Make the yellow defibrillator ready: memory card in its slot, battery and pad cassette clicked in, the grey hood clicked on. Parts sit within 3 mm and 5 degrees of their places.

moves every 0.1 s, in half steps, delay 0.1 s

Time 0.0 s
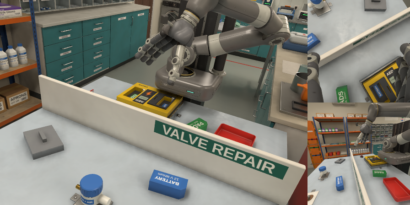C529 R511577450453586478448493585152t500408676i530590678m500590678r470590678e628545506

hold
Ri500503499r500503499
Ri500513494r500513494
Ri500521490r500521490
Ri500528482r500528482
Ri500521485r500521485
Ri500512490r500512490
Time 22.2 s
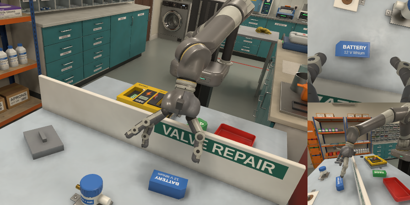C529 R525619392487591461404499528132t500421676i530625657m500577678r470625657e582531500

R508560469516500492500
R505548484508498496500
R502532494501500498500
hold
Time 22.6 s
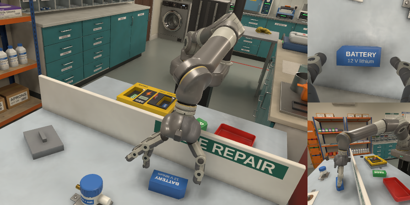C529 R527632385492596474404500529132t500421676i530625657m500577678r470625657e575548490

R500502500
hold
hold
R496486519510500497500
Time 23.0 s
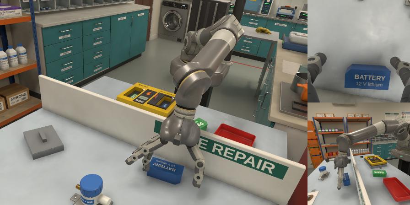C529 R527634385492596474404500529132t500421676i530625657m500577678r470625657e575548490

R490474540522500494500
R488482549527502490500
R494500548530502490500
R496514535523502492500
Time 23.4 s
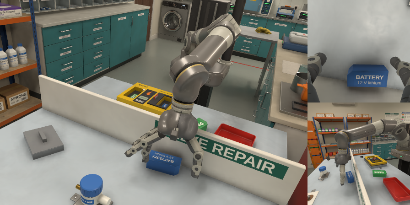C529 R526631390495598483404500529132t500421676i530625657m500577678r470625657e571549490

R498518519515502494500
R500514507508500496500
R498506503
hold
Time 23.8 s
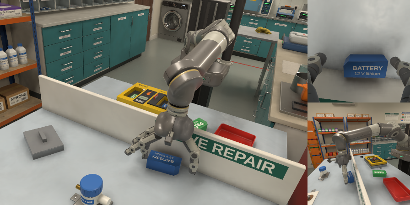C529 R525634397500600498405500531132t500421676i530625657m500577678r470625657e566554488

hold
R489488512504500501500
R482476524508498499500
R490482537515496494500
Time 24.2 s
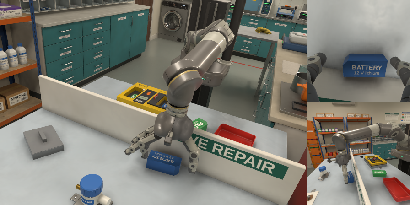C529 R524633398499600500405500530132t500421676i530625657m500577678r470625657e566553488

R500500543518494489500
R506518532516494492500
R507520520511496496500
R504514511
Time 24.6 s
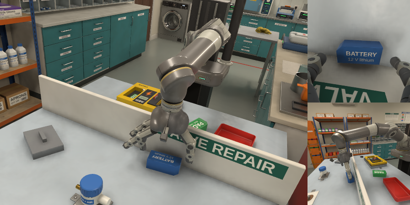C529 R523632406504599510404502527132t500421676i530625657m500577678r470625657e562553488

hold
R499502502501500498500
R500500500
hold
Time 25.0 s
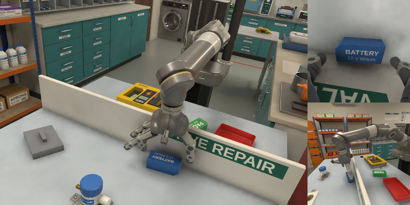C529 R524634407506599513403502526132t500421676i530625657m500577678r470625657e562555487

Rt500505500m500495500
R500510500t500506500m500494500
R500520500
R500524500m500494500
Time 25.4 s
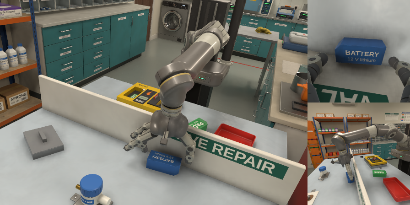C529 R524635407506599513403502526126t500424676i530625657m500573678r470625657e562555487

R500522500m500494500
R500518500t500502500m500494500
R500514500t500503500m500494500
R498508499t500504500m500494500
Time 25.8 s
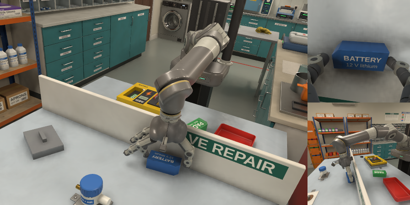C529 R524640407506599513404502526116t500427676i530625657m500567678r470625657e562557487

Rt500504500m500499501
Rt500504500
Rt500504500
Rt500504500
Rt500504500m500501500
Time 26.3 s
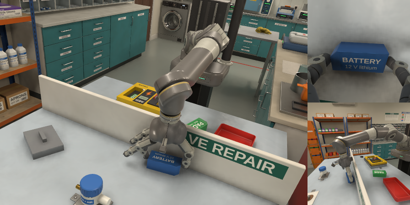C529 R524641407506599513404502526109t500433676i530625657m500565678r470625657e562558486

Rt500499500
Rt500506501i500497502m500490501r500497502
Rt500513501i500493506m500478500r500493506
Rt500519500i500493506m500469498r500493506
R500496500i500492506m500472498r500492506
R500476500t500520500i500492506m500471498r500492506
